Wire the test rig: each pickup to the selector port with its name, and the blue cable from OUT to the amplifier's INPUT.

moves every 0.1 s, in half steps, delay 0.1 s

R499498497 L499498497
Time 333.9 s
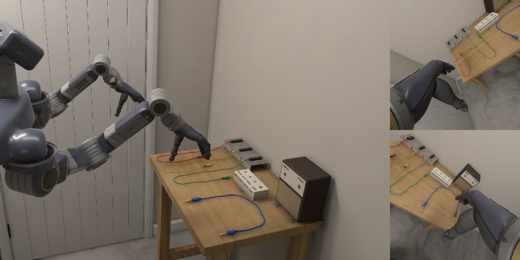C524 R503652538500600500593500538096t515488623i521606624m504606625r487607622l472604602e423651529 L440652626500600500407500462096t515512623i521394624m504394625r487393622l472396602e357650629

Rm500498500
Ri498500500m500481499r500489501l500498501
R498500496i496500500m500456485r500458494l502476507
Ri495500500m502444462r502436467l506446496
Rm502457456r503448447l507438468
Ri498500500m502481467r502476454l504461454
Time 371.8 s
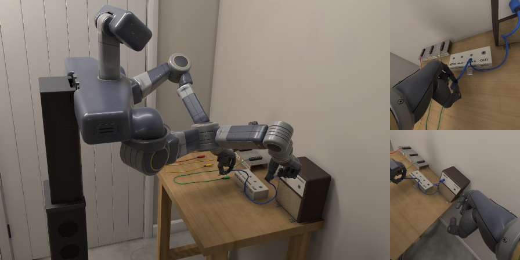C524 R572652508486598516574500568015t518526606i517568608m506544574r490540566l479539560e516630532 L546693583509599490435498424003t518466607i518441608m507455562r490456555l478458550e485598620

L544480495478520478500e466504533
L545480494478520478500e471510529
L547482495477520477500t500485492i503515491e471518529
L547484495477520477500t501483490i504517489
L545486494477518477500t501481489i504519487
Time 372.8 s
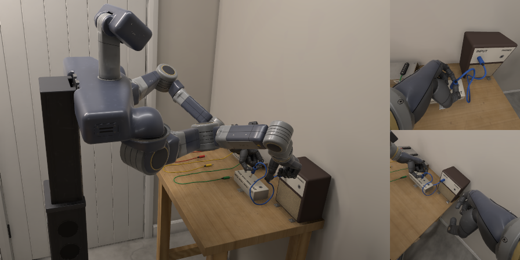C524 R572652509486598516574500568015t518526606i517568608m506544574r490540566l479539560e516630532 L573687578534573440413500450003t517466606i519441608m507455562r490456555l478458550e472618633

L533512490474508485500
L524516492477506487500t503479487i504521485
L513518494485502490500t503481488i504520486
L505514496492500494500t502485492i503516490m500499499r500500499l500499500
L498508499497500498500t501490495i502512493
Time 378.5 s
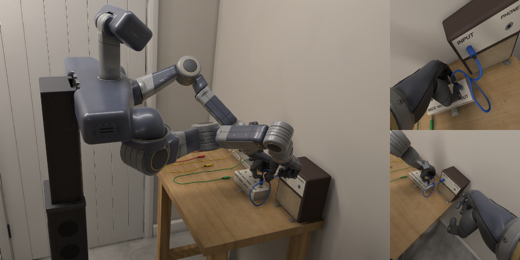C524 R572652508485598516574500568015t518526606i517568608m506544574r490540566l479539560e516630532 L578694578507599488411500454003t518467607i519441608m507456574r490460566l478460559e496597605

Lt499499500i500506500e497516512
L497502501t499497499i500506499
Lt500497500i501506499e499516509
L498504499t500499500i500501500e497520512
L498510499t501496498i501506497m500500499r500500499l500500499e502528508
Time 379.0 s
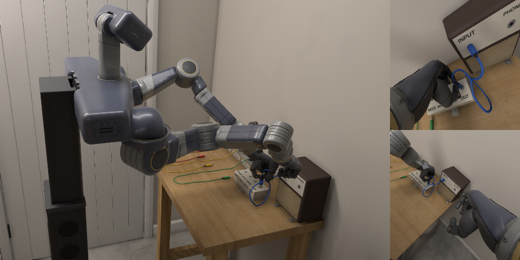C524 R572652508486598516574500568015t518526606i517568608m506544574r490540566l479539560e516630532 L578695579507599488411500454000t517465607i519447609m507456574r490460566l478460559e495601608

L496518499t501489494i502511493m500500497r500500497l500500497e503530507
L494522498t502485492i503514490l501500497e503532507
L492530497i503514491m500500497r500500497e501530506
L492536497t502486493m500500497r500500497l501499498e502534504
L493540496m500500497l501499498e502540504
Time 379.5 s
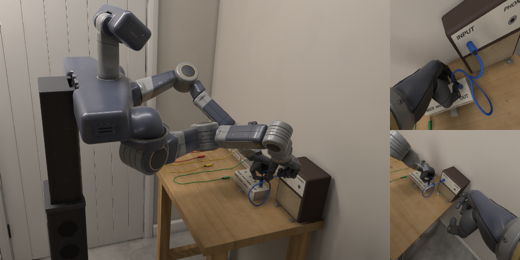C524 R572652508486598516574500568015t518526606i517568608m506544574r490540566l479539560e516630532 L578698579508599488411501454000t518465606i519447608m507456570r490460562l479460556e495607611

R500500500 L492538497m500500497r500500497l500500498e503538502
L489542495m500500497r500500497l500500498e501536503
L491548496
L491552496m500500497r500499497l500499498
hold
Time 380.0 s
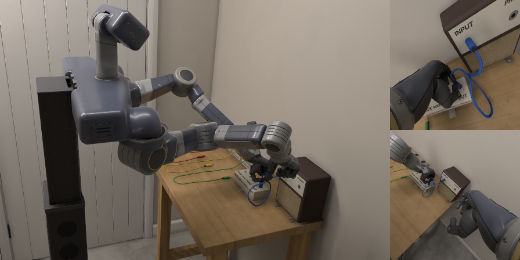C524 R571652508486598516574500568015t518526606i517568608m506544574r490540566l479539560e516630532 L578699579509599488411503454000t518464603i519445606m507456566r490460558l479460553e495611612

hold
L492542497i503515494m500499498r500499499l500499499
L492532497
L495516497
L495502497r499499499l500500499
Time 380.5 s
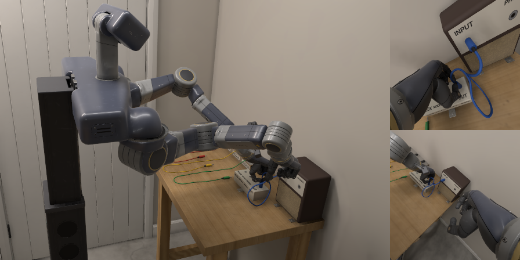C524 R572652508486598516574500568015t518526606i517568608m506544574r490540566l479539560e516630532 L579699579508599488411501454000t518464604i519446607m507455563r490459557l478458551e494610612

L497494498
L498488496
L496488495
Lt502485492i503515490r500499500
L497490498
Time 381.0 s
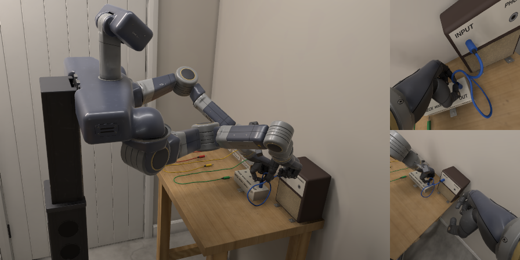C524 R572652509485598515574500568015t518526606i517568608m506544574r490540566l479539560e516630532 L579698579507599488411500454000t517464607i519447609m507455563r490458556l478458551e494609613

hold
Li503515489
Lt501490494i502509493m500500502r500501502l500501501
Lt501500498i500497497m500502507r500501504l501502505
Lt500507499i499488498m499500507r500503507l500501506
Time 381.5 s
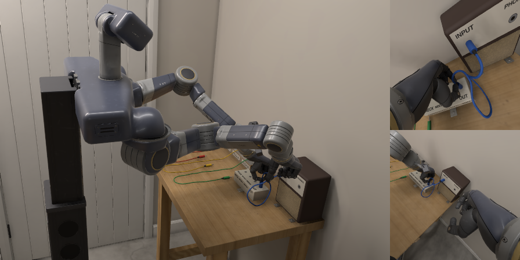C524 R572652509485598516574500568015t518526606i517568608m506544574r490540566l479539560e516630532 L579698579507599488411500454000t517464607i519446608m507457567r490458559l478460553e494609613

Lt500509501i498486499m500500505r500502508l501502507
Lt500509501m500500502r500501505
Lt500504500i499496500m500500502r500500502
Lt500501499m500500504r500500501
Lt500499499i500501500r500500501l500500501
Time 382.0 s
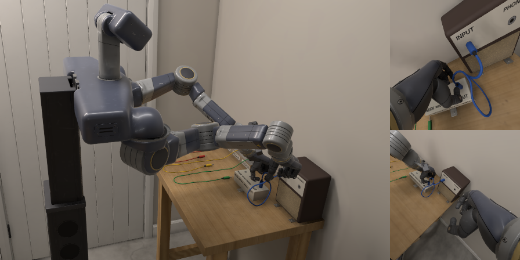C524 R572652508485598516574500568015t518526606i517568608m506544574r490540566l479539560e516630532 L579697579507599488411500454013t517473607i517433607m506456572r490460565l479461559e494609613

Lm500500503
L496498499
L493496507e500496500
L490496515e493492507
L483494525494500498500e479492525
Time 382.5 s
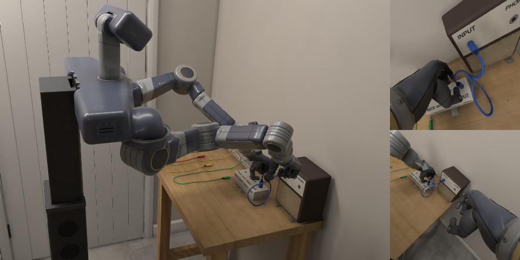C524 R572652508486598516574500568015t518526606i517568608m506544574r490540566l479539560e516630532 L577697581507599488411500454012t517472606i517434608m506456574r490460566l478461560e493608614

L481488533489502495500
L479486536488504490500
L476488532491510489500
L476492525499518490500
L477494516509522489500
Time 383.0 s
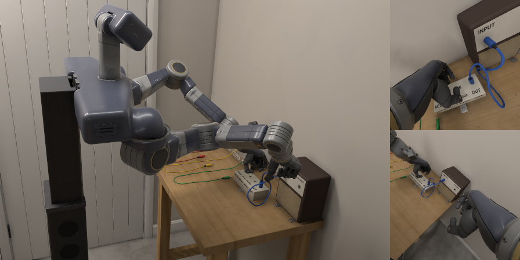C524 R572652509486598516574500568015t518526606i517568608m506544574r490540566l479539560e516630532 L572694589513597480408504461012t517472606i517434608m506456574r490460566l478461560e482606625

L479496510517526492500
L480498508522528493500e487488508
L482498510522528493500
L479500510520528492500
L478500512520530492500
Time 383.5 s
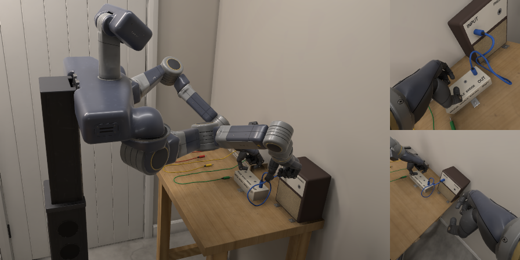C524 R572652508485598516574500568015t518526606i517568608m506544574r490540566l479539560e516630532 L567693593517598494402516488012t517472606i517434608m506456574r490460566l478461560e477605629

L479500510522530493500
L479500510522528493500
L480500508522528493500
L480502508520528492500
L480502508520528492500
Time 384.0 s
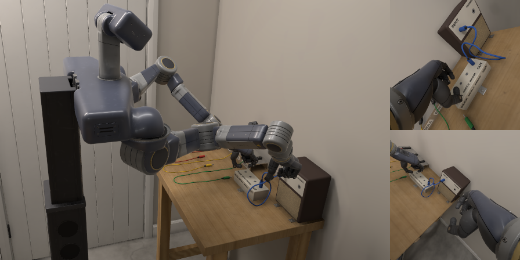C524 R572652509486598516574500568015t518526606i517568608m506544574r490540566l479539560e516630532 L562694597525597508405523520012t517472606i517434608m506456574r490460566l478461560e470606633

L479502510522528493500
L479502510522528493500
L479502510522528493500
L479502510520528492500
L479504510520528492500
